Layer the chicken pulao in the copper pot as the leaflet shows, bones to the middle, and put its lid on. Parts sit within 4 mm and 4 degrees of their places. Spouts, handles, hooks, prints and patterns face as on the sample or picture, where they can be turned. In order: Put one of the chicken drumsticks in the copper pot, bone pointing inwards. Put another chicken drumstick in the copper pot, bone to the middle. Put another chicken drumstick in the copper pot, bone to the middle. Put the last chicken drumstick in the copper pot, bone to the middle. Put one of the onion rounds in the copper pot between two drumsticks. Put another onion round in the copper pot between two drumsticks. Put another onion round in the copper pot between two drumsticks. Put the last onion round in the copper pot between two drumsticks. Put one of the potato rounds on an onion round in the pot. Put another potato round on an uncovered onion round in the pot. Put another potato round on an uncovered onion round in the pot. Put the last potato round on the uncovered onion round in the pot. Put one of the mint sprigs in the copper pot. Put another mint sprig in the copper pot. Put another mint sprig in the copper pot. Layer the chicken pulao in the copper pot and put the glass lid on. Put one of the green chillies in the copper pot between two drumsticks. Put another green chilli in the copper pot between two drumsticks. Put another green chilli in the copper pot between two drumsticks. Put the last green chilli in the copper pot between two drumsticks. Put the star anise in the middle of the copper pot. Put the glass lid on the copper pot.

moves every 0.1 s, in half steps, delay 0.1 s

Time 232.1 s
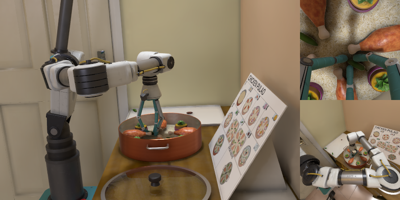C515 R496631598500600500435500576015t500487699i512507699m487507699e452556522

Ri501501500m499501500
R498492501t500498500i502501500m498501500
R499484503t500498500i502501499
R499472503t500497500
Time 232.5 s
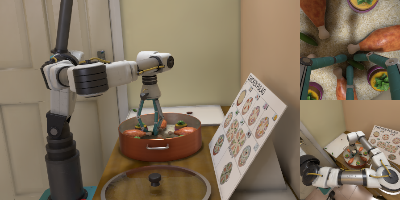C515 R496630598500600500435500576019t500485699i514508700m485508699e451556522

R496450509500498500500m501500500e500478504
R495432519500496500500m501500500
R488420548500488500500
R482422579501480502500
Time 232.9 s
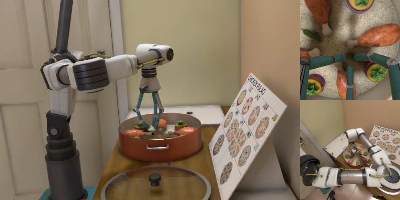C515 R495620601500600500433500574021t500483699i515509699m486508699e453551523

R477438607503470501500
R473458620504462503500m499500500e574466564
R470478627505454502500
R469490629505450502500
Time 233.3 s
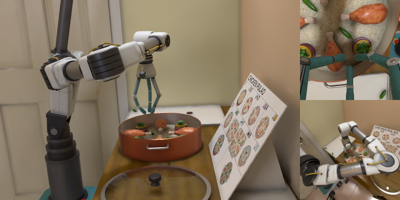C515 R491612620499600502419498558021t500483699i515509699m485508699e466544535

R470500631507448501500
R470504631507450501500
R470510631507450501500e573500599
R469514629507450501500e568504602
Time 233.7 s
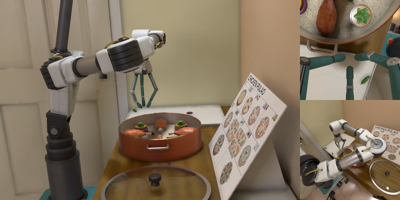C515 R486612643497600504405496531021t500483699i515509699m485508699e481543552

R469518629507448501500e563508605
R471520628508448498500
R471524628508450498500
R470526627508450498500
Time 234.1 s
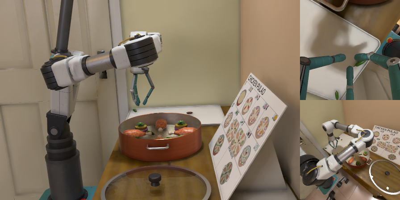C515 R481616665496600507400496500021t500483699i515509699m485508699e492544572

R470530627508450498500
R470532627510450497500
R472534626510452497500
R471536624508458498500
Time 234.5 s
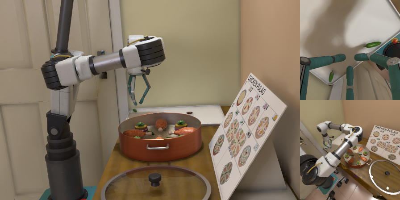C515 R476622687494599510405498470021t500483699i515509699m485508699e498549593

R474534613505466497500
R476532600505476497500
R480528580
R484524562503494498500
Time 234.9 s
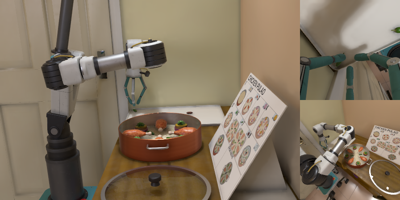C515 R472628705494599511411499455021t500483699i515509699m485508699e499553611

R490518540
R493510524
hold
hold
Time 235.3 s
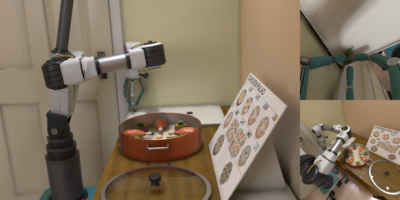C515 R471630711494599512411500454021t500483699i515509699m485508699e499555616

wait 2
R499508503t500498500i502501500m499501500
R500516504500502500500
R498526505
R498530505
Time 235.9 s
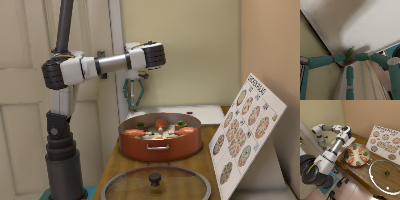C515 R471632711494599512411500454025t500481699i516510699m484509699e499556617

R498526505e501512502
R497518504e500506500
R499508503
R498504501
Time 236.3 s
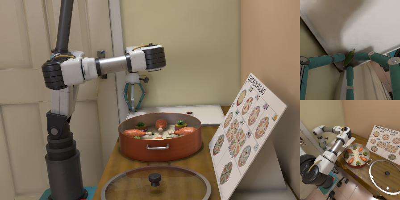C515 R471636712494599513411500455025t500481699i516510699m484509699e499557617

hold
hold
hold
Rt500502500i498499500m502499500
Rt500505500i496498500m504498500
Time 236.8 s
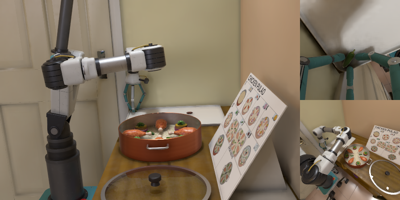C515 R471637712494599512411500455024t500482699i516510699m484509699e499557617

hold
Rt500505500i496498500m504498500
Rt500505500i496498500m504498500
Rt500500501i496497500m504498500
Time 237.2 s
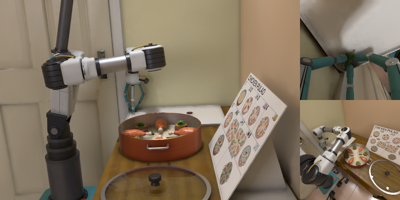C515 R471637712494599513411500455014t500487700i512508700m489507699e499557617

Rt500499500i496497500m499500500
Ri495496500
Ri495496499
Ri494496499
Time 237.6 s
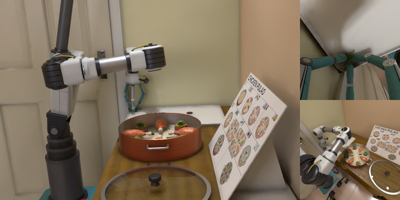C515 R471637712494599513411500455014t500485700i509506700m488507700e499557617

Ri494496499
hold
Rt500503499i497497498m502499499
Ri497497498
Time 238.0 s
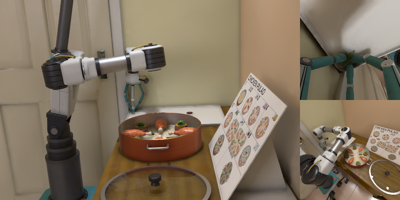C515 R471637712494599512411500455012t500485700i507506700m489506699e499557617

hold
R499500498
R500498496
R502498487
R504498482
R507500476
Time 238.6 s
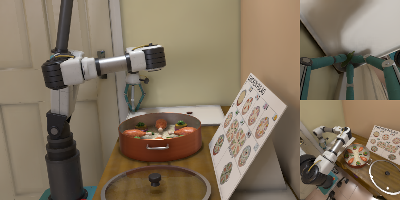C515 R472637710494599513411500455012t500485700i507506700m489506699e499557615

R508500473
R509500470
R509498470
R507498476
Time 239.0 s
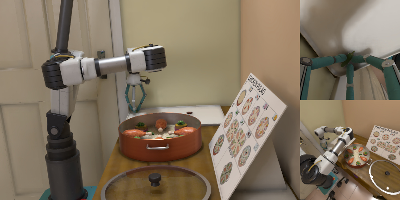C515 R473637705494599513411500455011t500485700i507506700m489506699e500557610

R505498484
R502500492
hold
hold
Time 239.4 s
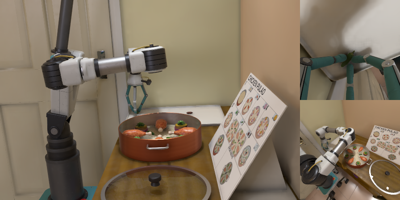C515 R474637702494599513411500455011t500485700i507506700m489506699e500557607

hold
R498498501
R498496501t500501499i500498499m499501500
Rt500498500i506502500m496502501
R499494503t500496500i509504500m494503501
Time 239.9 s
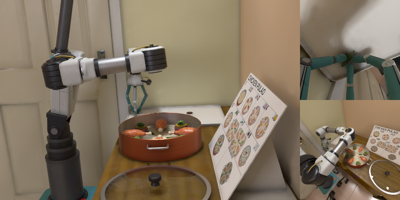C515 R474637702494599513411500455014t500484699i509506700m488507699e500557607

R498486501t500496500i508504500m495503501
R500478500498504501500
R499470503496514500500
R498470508494528501500
